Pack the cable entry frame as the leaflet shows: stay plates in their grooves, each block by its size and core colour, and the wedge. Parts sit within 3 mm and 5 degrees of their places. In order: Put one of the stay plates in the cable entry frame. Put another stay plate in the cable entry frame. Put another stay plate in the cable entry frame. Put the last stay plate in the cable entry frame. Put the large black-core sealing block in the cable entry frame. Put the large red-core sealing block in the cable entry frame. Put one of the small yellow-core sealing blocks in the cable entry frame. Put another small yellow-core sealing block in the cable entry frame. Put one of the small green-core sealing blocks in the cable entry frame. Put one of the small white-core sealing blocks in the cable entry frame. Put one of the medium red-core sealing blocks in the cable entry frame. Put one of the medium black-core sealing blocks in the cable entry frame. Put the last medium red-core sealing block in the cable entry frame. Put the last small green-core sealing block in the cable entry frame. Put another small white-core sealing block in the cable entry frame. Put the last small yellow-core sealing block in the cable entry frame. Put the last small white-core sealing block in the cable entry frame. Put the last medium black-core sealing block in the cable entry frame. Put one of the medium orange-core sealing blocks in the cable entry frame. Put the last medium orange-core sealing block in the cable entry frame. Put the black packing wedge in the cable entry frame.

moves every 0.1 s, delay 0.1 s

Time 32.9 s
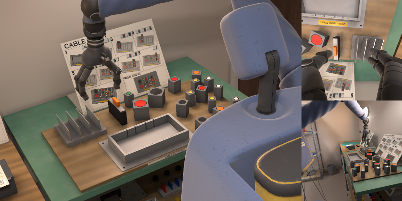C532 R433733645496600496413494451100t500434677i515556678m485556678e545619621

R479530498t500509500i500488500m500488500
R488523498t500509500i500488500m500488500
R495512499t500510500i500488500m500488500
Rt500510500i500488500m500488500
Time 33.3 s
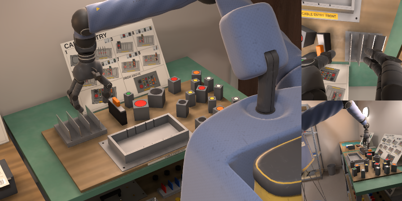C532 R428741644495600497413494451074t500445677i515541678m485541678e538625621

Rt500510500i500488500m500488500
Rt500512500i500488500m500488500
Rt500512500i500488500m500488500
Rt500512500i500488500m500488500
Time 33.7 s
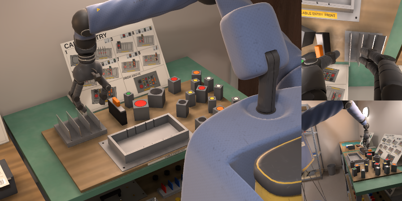C532 R429741644495600497413494451048t500458677i515529678m485529678e539625621

Rt500512500i500488500m500488500
Rt500512500i500495500m500495500
Rt500512500i500495500m500495500
Rt500512500
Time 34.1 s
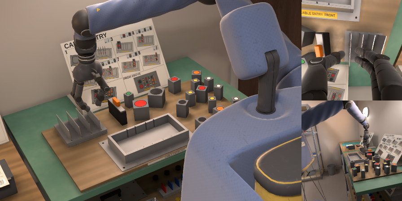C532 R429741644495600497413494451024t500473677i515519678m485519678e539625621

Rt500503499i500495499m500495499
Rt500501500i500499500m500499500
R500505501t500503499i500498499m500498499
R501514504501499499500t500511497i500494498m500494498
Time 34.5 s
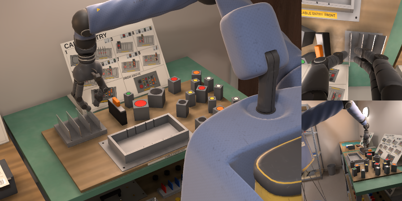C532 R429743645495600497413494450013t500479676i515515678m485515678e539626621

R500518504t500516494i500489496m500489496
R499516501t500499500i500501500m500501500
R500512499t500495503i500506502m500506502
R501510498t500493504
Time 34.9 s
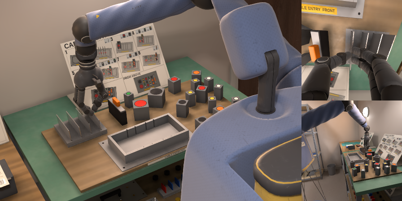C532 R429750646496600498414495450006t500484675i515513677m485513677e537630623

R500506499
R500502499
hold
Ri500501500m500501500
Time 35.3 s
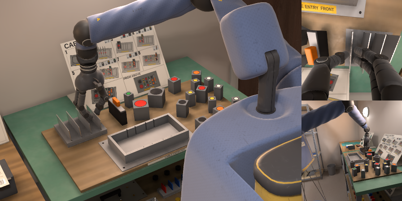C532 R429752646496600498414495450012t500482677i515516678m485516678e537632623

hold
hold
hold
hold
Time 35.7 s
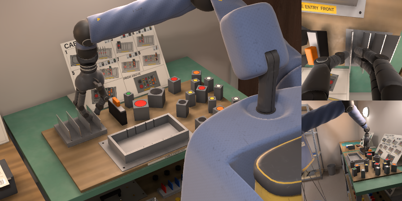C532 R429752646496600498414495450013t500482677i515517678m485517678e537632623

Rt500505500i500495500m500495500
hold
Rt500505500
Rt500505500i500495500m500495500
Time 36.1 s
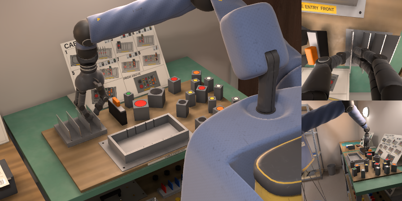C532 R429751646496600498414495450004t500486677i515512678m485512678e537632623

Rt500505500i500495500m500495500
Rt500501500i500499500m500495500
Rt500507497i500496498m500496498
Rt500516492i500489495m500490495
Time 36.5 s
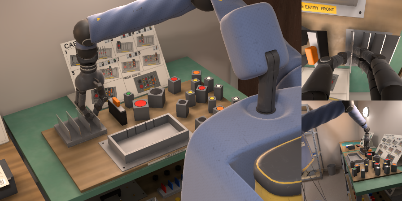C532 R429751646496600498414495450000t500489677i515510678m485510678e537632623

Rt500524487i500483491m500484491
Ri500482491m500483491
Rt500523488m500483492
Ri500482492
hold
R499496499
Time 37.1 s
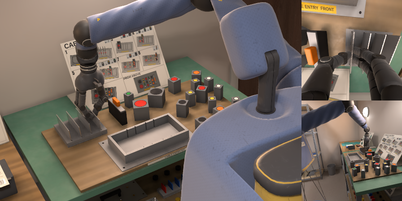C532 R429752646496600498414495450000t500490676i515510678m485509678e537632623

R499492499
R500484498
R504477494e502487495
R514474485e515481499
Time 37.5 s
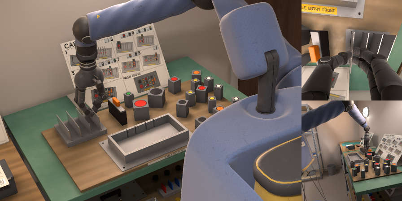C532 R429746646496600498414495450000t500490676i515510678m485509678e539628622

R525476476500500501500e529481506
R533483471500500502500e539485512
R536491468499500502500e541490513
R537496466499499502500
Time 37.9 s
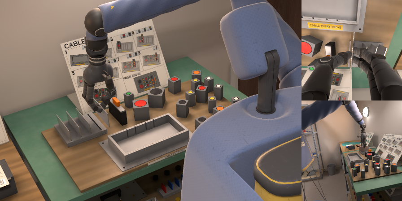C532 R443739634493600498414493450000t500490676i515510678m485509678e555619626

R537498466
R536498465499500502500
R536499466499500502500e536498510
R535499467e533496507
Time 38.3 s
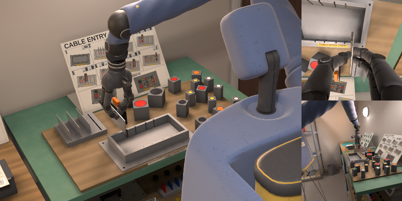C532 R459739620489599498414490449000t500490676i515510678m485509678e572617631

R532499469499499501500e529499506
R524501476e522502506
R515502485499500501500e514503504
R506501493
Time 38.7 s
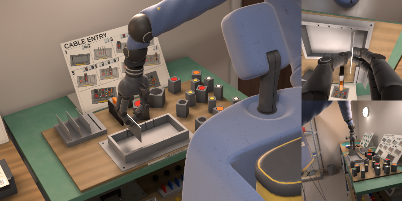C532 R470739611487599498415488449000t500490676i515510678m485509678e582616633

hold
hold
R499502497501500497500
R498504496502499496500
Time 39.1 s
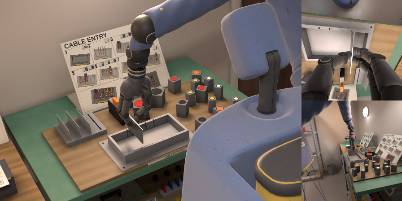C532 R471740610489599498415490448000t500490676i515510678m485509678e581616633

R497504496502499498500
R499503498502500500500
R501501499501501500500
R500500498
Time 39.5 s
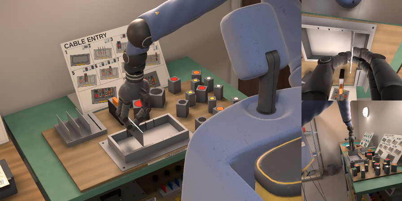C532 R470742609490600500415492448000t500490676i515510678m485509678e578616632

R499499498500502500500
R498499498
R500499498501500500500
R502500498501499500500
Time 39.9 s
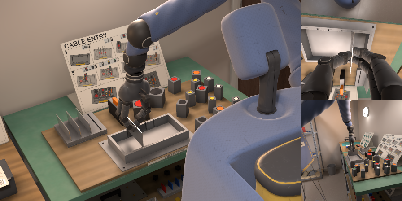C532 R470742609490600501414492450000t500490676i515510678m485509678e578616632

R501501498500499500500
R500501498498500499500
R499501499
R498500499499499499500
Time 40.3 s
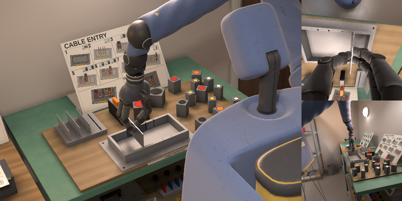C532 R470744609491600499414492449000t500490676i515510678m485509678e578617633

R498499498499498499500
hold
R499500500499500499500
R500501501498501499500
